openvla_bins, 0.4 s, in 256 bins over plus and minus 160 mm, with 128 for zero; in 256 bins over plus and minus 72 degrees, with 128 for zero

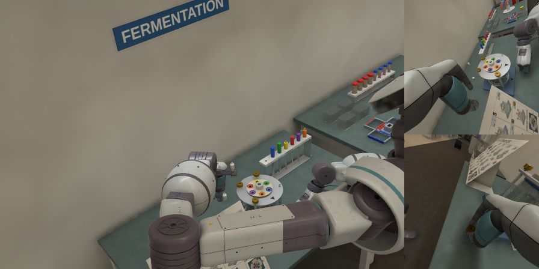R 433 393 1777, 16 87 46, -92 31 -26, 10, tips 22 37 153, 23 79 154, 9 55 81. L 69 213 1566, 12 83 55, -17 56 -81, 18, tips 21 -31 153, 23 -85 155, 9 -54 93. Base. Camera 1378, -12 -82 -55

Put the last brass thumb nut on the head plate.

126 89 120 129 139 135 0 129 128 128 128 128 128 128 129 127 128 128 128 128 128 128 39 128 128 128 128 128 128 128 128 128 128 128 128
